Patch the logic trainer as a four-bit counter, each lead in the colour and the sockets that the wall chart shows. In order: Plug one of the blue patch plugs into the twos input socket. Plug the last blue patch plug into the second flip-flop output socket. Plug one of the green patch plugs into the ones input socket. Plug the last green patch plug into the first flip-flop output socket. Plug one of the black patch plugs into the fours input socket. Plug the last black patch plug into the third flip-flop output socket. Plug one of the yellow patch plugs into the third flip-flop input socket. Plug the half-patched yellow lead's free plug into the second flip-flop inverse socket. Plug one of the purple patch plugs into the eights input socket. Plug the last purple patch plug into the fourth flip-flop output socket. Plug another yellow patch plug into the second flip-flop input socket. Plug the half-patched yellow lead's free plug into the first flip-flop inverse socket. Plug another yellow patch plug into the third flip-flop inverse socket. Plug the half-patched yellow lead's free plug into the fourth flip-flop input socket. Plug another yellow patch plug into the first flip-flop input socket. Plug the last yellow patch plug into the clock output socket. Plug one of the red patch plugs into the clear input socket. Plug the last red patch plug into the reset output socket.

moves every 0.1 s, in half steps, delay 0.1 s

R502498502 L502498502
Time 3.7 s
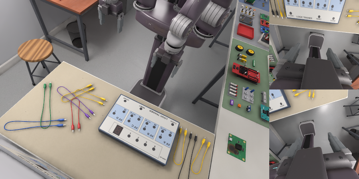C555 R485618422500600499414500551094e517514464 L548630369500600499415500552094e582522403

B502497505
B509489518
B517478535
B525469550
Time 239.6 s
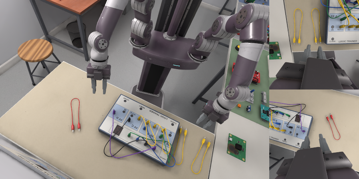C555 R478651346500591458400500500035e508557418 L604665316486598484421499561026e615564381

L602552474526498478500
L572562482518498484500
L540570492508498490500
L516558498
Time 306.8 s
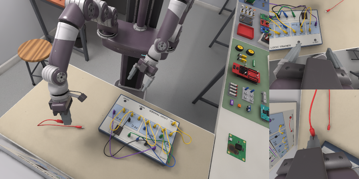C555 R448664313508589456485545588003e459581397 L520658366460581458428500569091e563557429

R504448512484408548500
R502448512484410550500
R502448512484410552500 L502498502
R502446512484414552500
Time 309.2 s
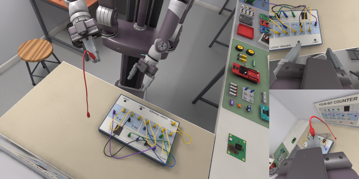C555 R480597345541544420410536474003e474547453 L520658366459581458428500569091e563557429

R578492550498482496500e512498542
R578492550498482496500e510500542
R570494546498486496500e506500538
R560496540498490496500e504500534
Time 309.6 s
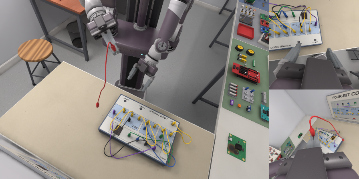C555 R498595357552541425416538462003e477546462 L520658366459581458428500569091e563557429

R548498532e500500530
R540498528e498502528
R538498524e496502526
R534498522500498500500e494502522
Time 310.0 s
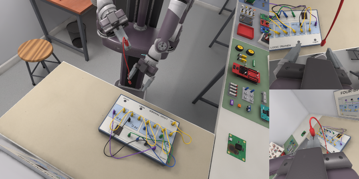C555 R508595363555539426418539459003e477546469 L521658366459581458428500569091e563557429

R528500520e494502518
R520500514e496500512
Re498500506
hold
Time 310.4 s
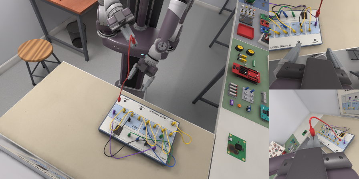C555 R514595367556539427418539458003e476547473 L521658366459581458428500569091e563557429

hold
hold
hold
hold
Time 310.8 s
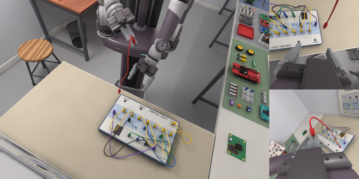C555 R514595367556539427418539458003e476547473 L521658366459581458428500569091e563557429

hold
L502500500
hold
hold
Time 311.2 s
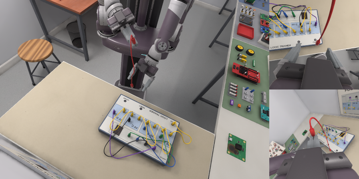C555 R514595367556539427418539458003e476547473 L521658366459581458428500569091e563557429

hold
hold
hold
hold
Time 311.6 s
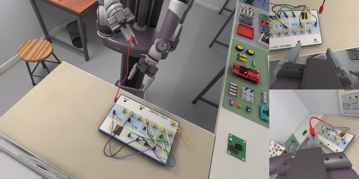C555 R514595367556539427418539458003e476547473 L521658366459581458428500569091e563557429

hold
hold
hold
hold
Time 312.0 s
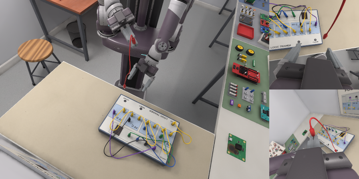C555 R514595367556539427418539458003e476547473 L521658366459581458428500569091e563557429

hold
hold
hold
hold
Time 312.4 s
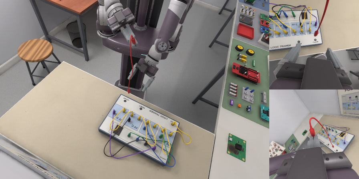C555 R514595367556539427418539458003e476547473 L521658366459581458428500569091e563557429

hold
hold
hold
hold
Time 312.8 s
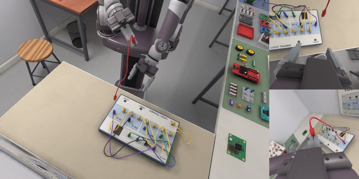C555 R514595367556539427418539458003e476547473 L521658366459581458428500569091e563557429

hold
hold
hold
hold
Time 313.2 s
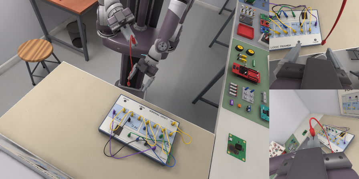C555 R514595367556539427418539458003e476547473 L521658366459581458428500569091e563557429

hold
hold
hold
hold
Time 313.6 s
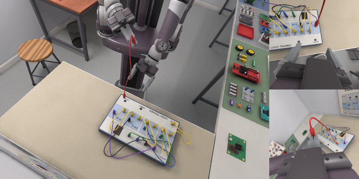C555 R514595367556539427418539458003e476547473 L521658366459581458428500569091e563557429

hold
hold
hold
hold
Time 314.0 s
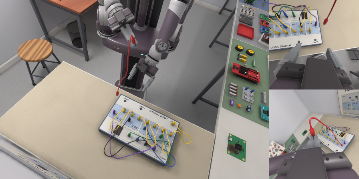C555 R514595367556539427418539458003e476547473 L521658366459581458428500569091e563557429

hold
hold
hold
hold
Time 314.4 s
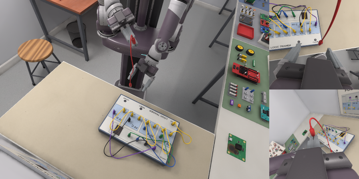C555 R514595367556539427418539458003e476547473 L521658366459581458428500569091e563557429

hold
hold
hold
hold
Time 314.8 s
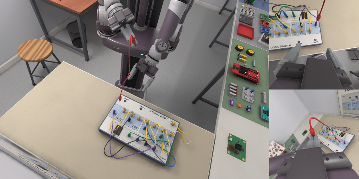C555 R514595367556539427418539458003e476547473 L521658366459581458428500569091e563557429

hold
hold
hold
hold
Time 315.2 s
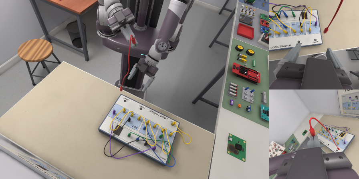C555 R514595367556539427418539458003e476547473 L521658366459581458428500569091e563557429

hold
hold
hold
hold
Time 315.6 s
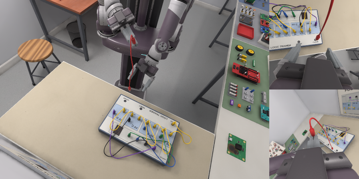C555 R514595367556539427418539458003e476547473 L521658366459581458428500569091e563557429

hold
hold
hold
hold
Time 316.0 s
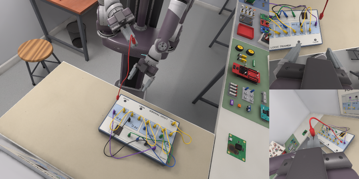C555 R514595367556539427418539458003e476547473 L521658366459581458428500569091e563557429

hold
hold
hold
hold
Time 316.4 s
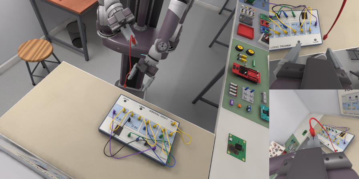C555 R514595367556539427418539458003e476547473 L521658366459581458428500569091e563557429

hold
hold
hold
hold
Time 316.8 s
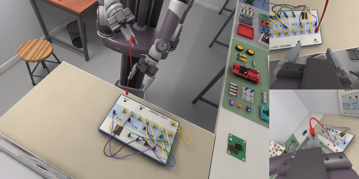C555 R514595367556539427418539458003e476547473 L521658366459581458428500569091e563557429

hold
hold
hold
hold
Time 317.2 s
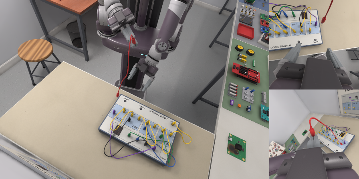C555 R514595367556539427418539458003e476547473 L521658366459581458428500569091e563557429

hold
hold
hold
hold
